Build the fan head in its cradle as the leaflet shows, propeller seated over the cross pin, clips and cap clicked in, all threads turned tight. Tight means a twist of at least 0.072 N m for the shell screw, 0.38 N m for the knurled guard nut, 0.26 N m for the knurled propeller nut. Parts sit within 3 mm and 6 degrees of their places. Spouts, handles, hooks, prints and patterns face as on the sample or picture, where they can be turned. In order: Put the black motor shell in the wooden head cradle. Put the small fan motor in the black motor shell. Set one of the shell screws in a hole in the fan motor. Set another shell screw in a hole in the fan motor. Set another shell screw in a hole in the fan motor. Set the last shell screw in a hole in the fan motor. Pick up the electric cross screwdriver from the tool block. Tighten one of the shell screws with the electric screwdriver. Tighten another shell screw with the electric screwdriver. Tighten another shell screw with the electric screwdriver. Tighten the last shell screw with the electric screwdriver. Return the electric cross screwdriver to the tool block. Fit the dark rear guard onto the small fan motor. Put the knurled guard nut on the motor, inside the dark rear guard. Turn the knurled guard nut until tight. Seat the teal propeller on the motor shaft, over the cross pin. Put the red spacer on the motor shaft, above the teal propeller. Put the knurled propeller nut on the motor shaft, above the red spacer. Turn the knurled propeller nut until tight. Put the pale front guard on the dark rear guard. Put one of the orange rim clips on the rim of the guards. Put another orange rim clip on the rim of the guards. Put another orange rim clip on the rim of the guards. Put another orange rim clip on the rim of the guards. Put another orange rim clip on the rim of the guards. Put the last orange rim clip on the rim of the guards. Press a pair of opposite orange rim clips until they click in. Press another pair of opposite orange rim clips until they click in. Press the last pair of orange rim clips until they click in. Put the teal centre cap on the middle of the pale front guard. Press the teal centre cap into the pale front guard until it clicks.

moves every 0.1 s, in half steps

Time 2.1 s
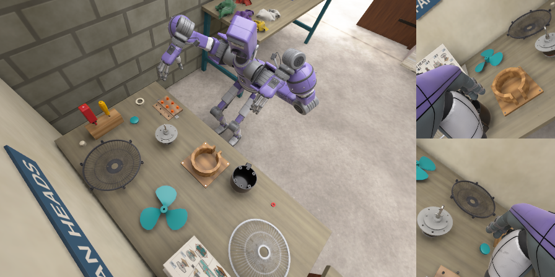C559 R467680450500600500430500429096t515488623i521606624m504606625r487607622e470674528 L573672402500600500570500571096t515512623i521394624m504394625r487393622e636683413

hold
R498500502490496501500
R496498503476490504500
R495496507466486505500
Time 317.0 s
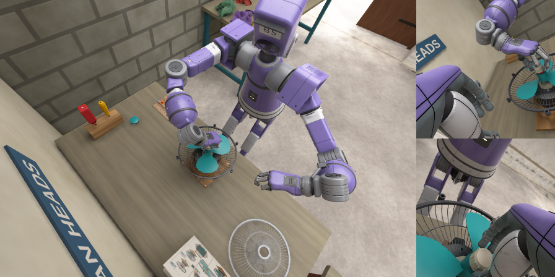C559 R515705359501600499585500553034t515522624i524571626m507571625r490540566e476650414 L563673304470595507592531475028t515475624i524431625m506432625r490460566e641678332

R500500500500406502500t500505500i500494500m500495500
R500500500500450502500
Ri500494500m500495500
R498500500501498504500t500504500i500499500m500495500
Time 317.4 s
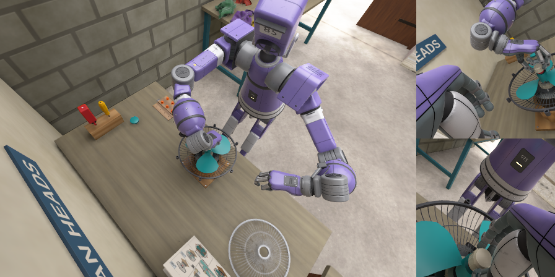C559 R516705359501600500564500577025t515526624i524567626m507566625r490540566e484649406 L563673305470595508592531475028t515475624i524431625m506432625r490460566e641677332

R498502500t500499500m500495500e502492498
Rt500502499i499496499m500499499e502492498
R498502500500518500500t501510498i499492498m499497498r500500498
R496502501500556500500t502517495i499490497m499494497r500500497
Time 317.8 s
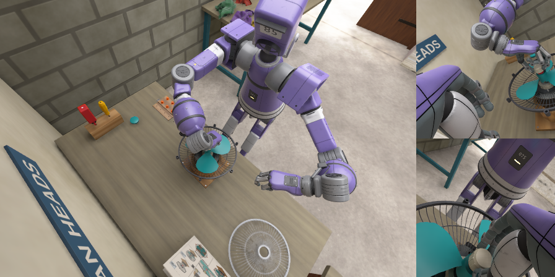C559 R516705359500600500569500572023t514527624i524566626m506565625r490540565e484648406 L563673304470595508592531475028t515475624i524431625m506432625r490460566e641677332

R496502501500588500500t502519495i499489497m499492497e448504558
R498500500498602500500m500491497r500500497
R498500500498606500500t504517495i498489497r500500497e440496584
R498500500500606498500t505517495
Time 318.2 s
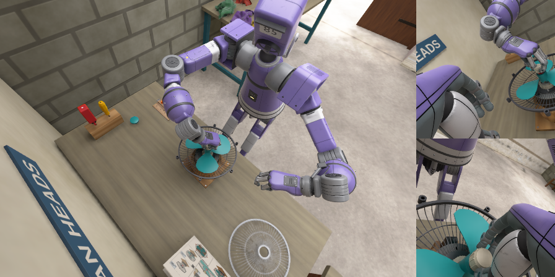C559 R515705359499600500600501510021t513528624i524565625m506564625r490540561e473649420 L563673304470595508592531475028t515475624i524431625m506432625r490460566e641677333

R498500500500606498500r500500497e454484584
R498500500498604498500
R498500502498600500500r500501497e472456567
R500500502498590498500e485440547
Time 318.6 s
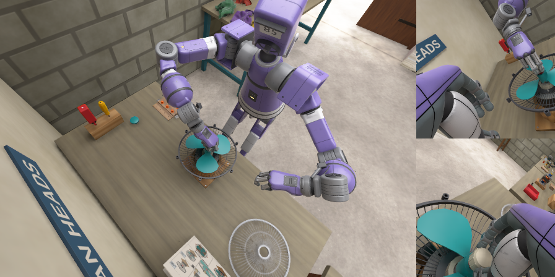C559 R515705359499600500582501443022t514528624i524565626m506564625r490541558e465643435 L563673305470595508592531475028t515475624i524431625m506432625r490460566e641678333

R500500502500580498500
R500500502500574498500r500501499e500446516
R503502504500570500500e496490513
R505502503500568500500e492538513
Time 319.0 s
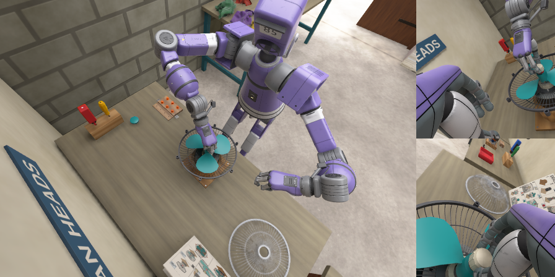C559 R515705359499600500549501413022t514528624i524565626m506564625r490542557e464634439 L563673304470595508592531475028t515475624i524431625m506432625r490460566e641678332

R502500500500554498500r499501499e493548509
R500500500498528498500
R502502500500508500500
R502500500
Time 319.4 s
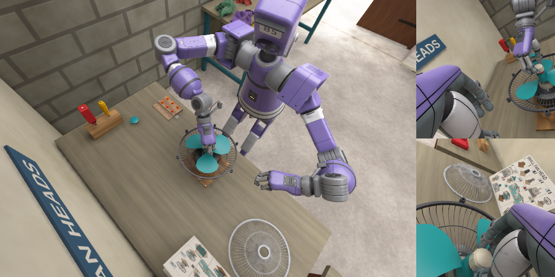C559 R515705359500600500526500403022t514528624i524565625m506564625r489543556e463640441 L563673305470595508592531475028t515475624i524431625m506432625r490460566e641677333

Rt505512497i498492498m500495498
Rt505515496i498491497m500494497
R502500500500506500500t506524492i498486496m499490496
R502500500500514500500t505530489i498483495m499487495
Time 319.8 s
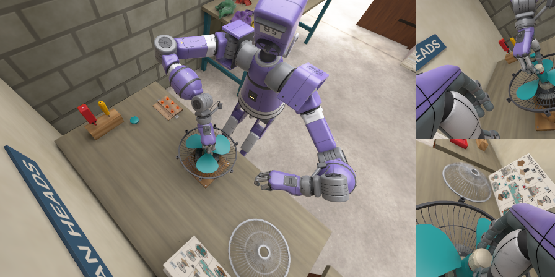C559 R515705359500600500524500403021t514528624i524565626m506563625r489543556e463640440 L563673305470595508592531475028t515475624i524431625m506432625r490460566e641677333

R502500502500520500500t506533486i497482493m499486493
R502500502500522500500t507535485i497481493m500486493
R502500500500524500500
R502500500500522500500
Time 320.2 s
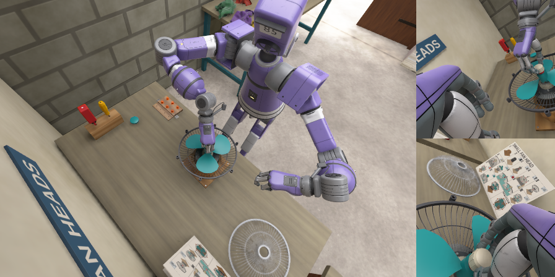C559 R515705359500600500509500400020t513529624i525564625m506563625r489543556e463642440 L563673305470595508592531475028t515475624i524431625m506432625r490460566e641677333

R502500500500522500500
R502500500500524500500
R504500499500524500500
R504500499500522500500
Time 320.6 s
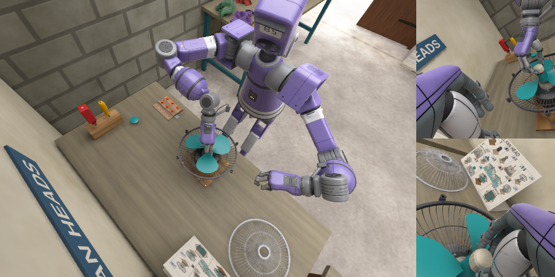C559 R515705359500600500495500400020t512529624i525564625m506564625r489543556e464644438 L563673305470595508592531475028t515475624i524431625m506432625r490460566e641677333

R502500500500522500500
R502500500500524500500
R502500500500518500500t512534485i496481493m499484493
hold
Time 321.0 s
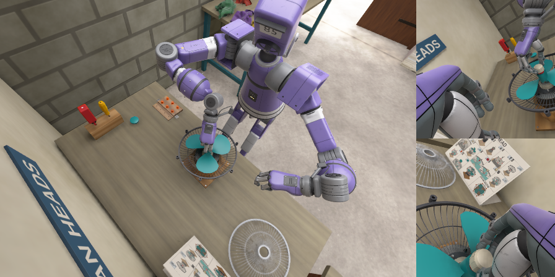C559 R515705359500600499480499402020t510529623i525564625m506564625r489543556e465645435 L563673304470595508592531475028t515475624i524431625m506432625r490460566e641677333

hold
R502500500500502500500t514534485
R502500500500508500500e504494489
R502500500500516500500
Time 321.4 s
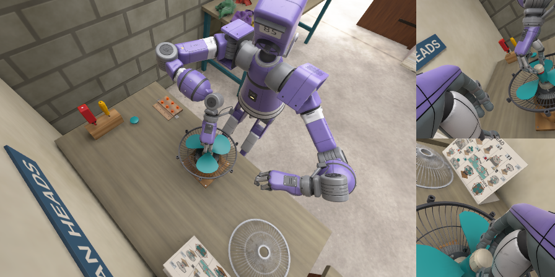C559 R515705359500600499477499403020t510529623i525564625m506564625r489543556e465645435 L563673305470595508592531475028t515475624i524431625m506432625r490460566e641677333

R502500500500520500500
R502500500502520500500t515534485
R502500500502520500500
R502500500500520500500
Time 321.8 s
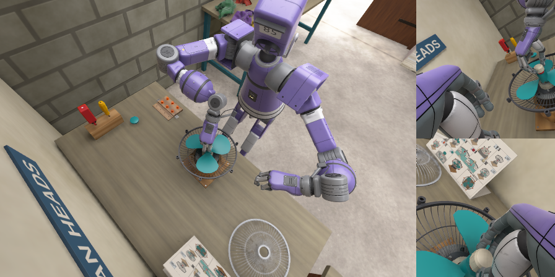C559 R515705359500600500464500407020t510529623i525564625m506564625r489543556e466645432 L563673305470595508592531475028t515475624i524431625m506432625r490460566e641677332

R504500499500520500500t516535484i496480492
R504500499500520500500
R502500500500522500500
R502500500500520500500t518535484
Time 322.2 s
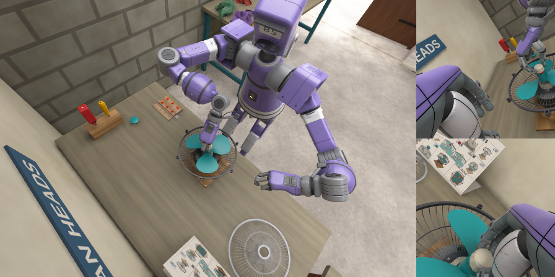C559 R515705360500600499452499412020t510529623i525564625m506564625r489543556e468646429 L563673305470595508592531475028t515475624i524431625m506432625r490460566e641677332

R504500499500514500500
hold
hold
R502500500502510500500
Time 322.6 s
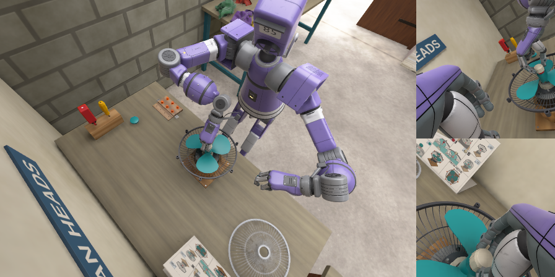C559 R515705360500600499449499414020t511529623i525564625m506564625r489543556e468647427 L563673305470595508592531475028t515475624i524431625m506432625r490460566e641677332

R502500500502518500500
R504500497500522500500t519535484e511498478
R504500499500520500500
R502500500500514500500
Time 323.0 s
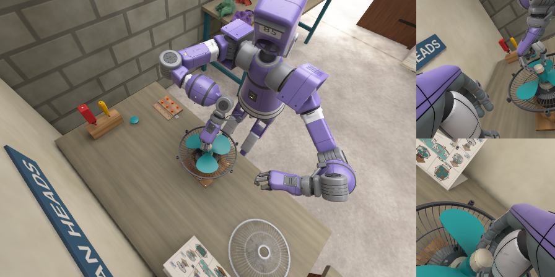C559 R515705360500600500439499421020t510529624i525564625m506564625r489543556e470646424 L563673305470595508592531475028t515475624i524431625m506432625r490460566e641677332

hold
Rm499482492
hold
Rt514528489i496484494m499486494 L501504496500498500500t500503500i500497500m500497500
Rt506510498i498495499m500495499 L508520473499488496500t500508500i500492500m500491500
Rt500499500i500501500m500501500 L514538447499478492500t500514500i500487500m500486500
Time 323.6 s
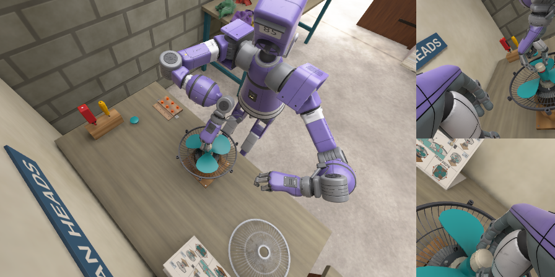C559 R516705360500600499438499421021t510529624i524564625m506565625r489543556e470647424 L564674303471595506593530478034t515478624i524428625m506429625r490460566e642678333

Rm500501500 L520554430499468490500t500517500i500484500m500483500
R502500500t503498500i500502500m500501500 L523564422498464488500t500514500i500487500m500487500
Rt503498500i500502500m500501500 L522572418498462488500
Rt503494500i500506500m500505500r500499502 L522572418500462488500
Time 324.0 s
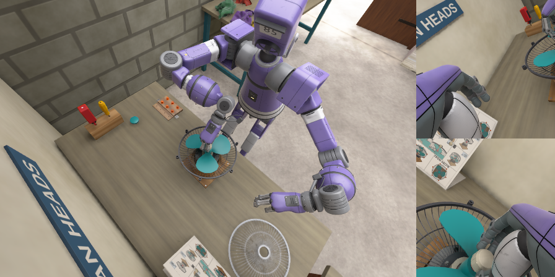C559 R516705359500600500438499422026t511526624i525566626m506568626r489543556e470647423 L568687287478597500597522501068t515495625i524412625m506412625r490460566e643679334

Rt503493500i500508499m500508499r500499505 L520572420500462488500
R500496500t503495501i499506500m500508499r501497506 L520574420500462488500
R500474500m500503500r501498506 L518576420500462488500
R494448501500498500500t502500500m500499500r500499505 L519576422502460488500
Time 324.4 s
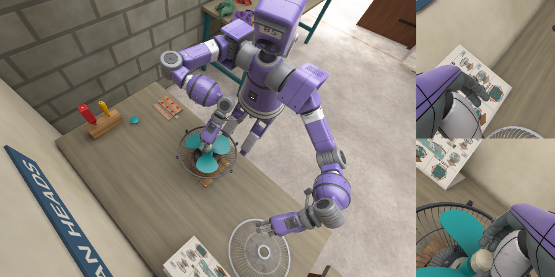C559 R516703360500600500437500422040t514520624i524574625m506575625r490540562e470646423 L573702271486599497595514526070t515496625i524411625m506411625r490460566e641680334

R463438512500490500500t501501500 L519578424502460490500
R429444525502478500500r500500502 L517584427504460489500
R406452534500472500500e454470624 L513588435504462489500
R400454535500470500500e463474631 L510590446504464489500
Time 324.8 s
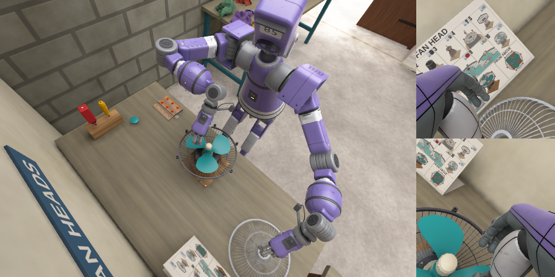C559 R504692363500600500448500415038t515520624i524574626m506574625r490540565e464639439 L577719256495600498585505552070t515496625i524411625m506411625r490460566e634683332

R400456537500470500500e476482627 L509584462503468491500
R400458537500470500500 L505570477503474493500
R399458539500470500500 L501542490501484496500
R401460539500470500500
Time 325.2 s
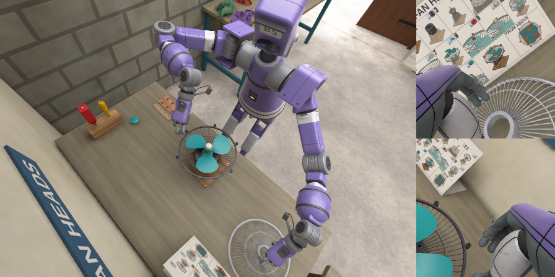C559 R484683371500600500467500406038t515521624i524574626m506574625r490540565e460637464 L578733251500600501575500566070t515496625i524411625m506411625r490460566e628686332

R401458541500468500500
R402460545500468500500
R404462547500470502500
R404464549502470502500
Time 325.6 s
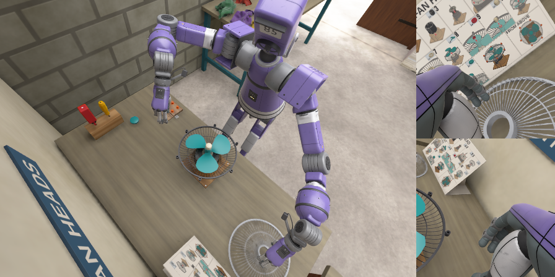C559 R464675380500600499487499401038t515521624i524574626m506574625r490540565e462638478 L578733251500600500575500567070t515496625i524411625m506411625r490460566e628686332

R403464553502468502500e506498527
R405466555500468500500e505494519
R407468556500468500500
R409470556500470502500
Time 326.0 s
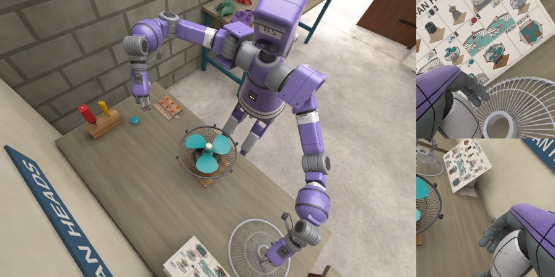C559 R447669390501600500506500400038t515521624i524574626m506574625r490540565e463637482 L578733251500600500575500567070t515496625i524411625m506411625r490460566e628686332

R420482546500474502500
R435494538500478502500
R464502519
R489502508502496500500
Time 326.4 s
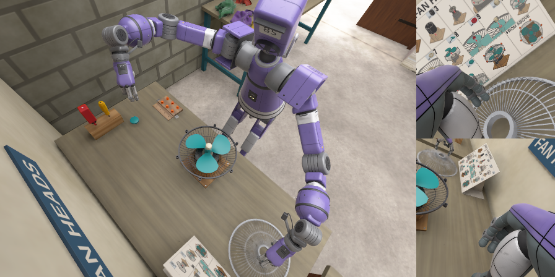C559 R431665399500600499524499403038t515521624i524574626m506574625r490540565e462638480 L578733251500600500575500567070t515496625i524411625m506411625r490460566e628686332

hold
hold
R500500498500500502500 L498522500
L498542500
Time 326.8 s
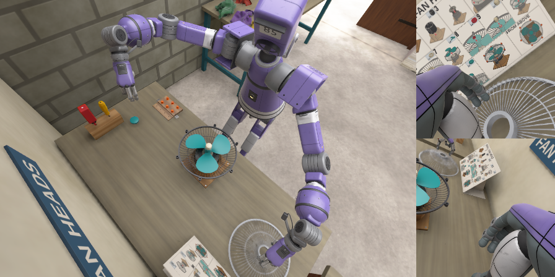C559 R431666399500600500524500403038t515521624i524574626m506574625r490540565e462638479 L578734251500600500575500567070t515496625i524411625m506411625r490460566e628687332

L498546500
L500532498
L500516500
L500506500
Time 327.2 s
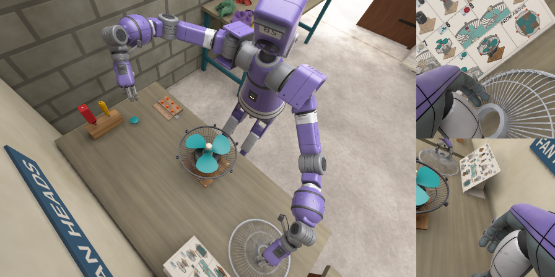C559 R431666399500600500524500403038t515521624i524574626m506574625r490540565e462638479 L578741251500600500575500567070t515496625i524411625m506411625r490460566e626689332

hold
Lt500497500i500503500m500503500
Lt500495500i500505500m500505500
hold
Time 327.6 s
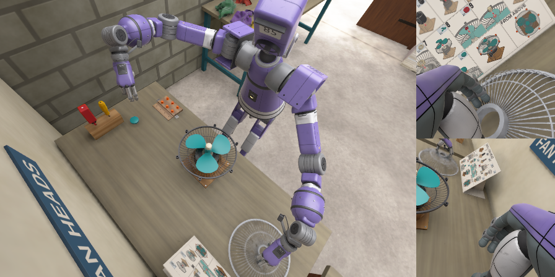C559 R431665399500600500524500403038t515521624i524574626m506574625r490540565e462638479 L578741250500600500575500567063t515493625i524414625m506414625r490460566e626689333

Lt500496500i500505500m500505500
Lt500496500i500505500m500505500
Lt500496500i500505500m500505500
Lt500496500i500505500m500505500
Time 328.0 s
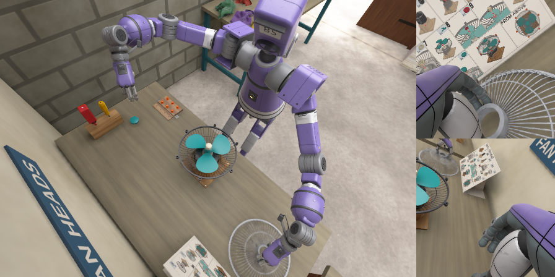C559 R431665399500600500524500403038t515521624i524574626m506574625r490540565e462638479 L578741250500600500575500567053t515488625i524420625m506420625r490460566e626689333

Lt500496500i500505500m500505500
Lt500496500i500505500m500505500
Lt500501500i500505500m501500500
Lt500493499i499503499m500503499
Lt501483498i499506499m500506498r500500497
